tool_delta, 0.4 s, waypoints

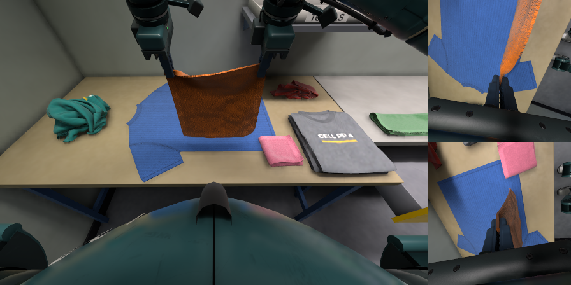R 125 187 405, 1 96 26, -1 26 -96, 3. L -118 188 405, 0 96 26, 0 26 -96, 4. Base. Head 0 50. Camera 1310, 0 77 64, 100 0 0

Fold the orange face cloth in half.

R500500501500500500497 L500500501500500500496 B500500500
